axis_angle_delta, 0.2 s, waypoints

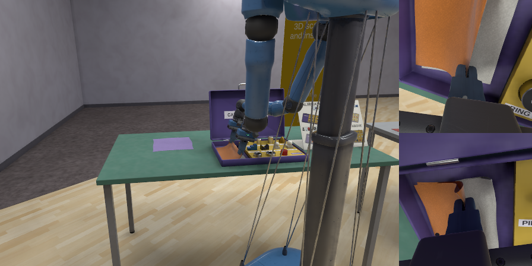R 548 -114 56, 13 23 -97, -48 -84 -26, 2. L 380 -16 55, 13 22 -97, -48 -84 -26, 2. Base. Camera -619 1030 594, 76 -58 -29, -61 -79 -1

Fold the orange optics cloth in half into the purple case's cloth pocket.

right position: -0.6 -1.0 -1.0; rotation: 0.84 -0.54 -0.01 2.2; gripper: 0.1
left position: -0.6 -1.0 -1.0; rotation: 0.92 -0.39 0.00 2.0; gripper: 0.2
base: 0.0 0.0 0.0
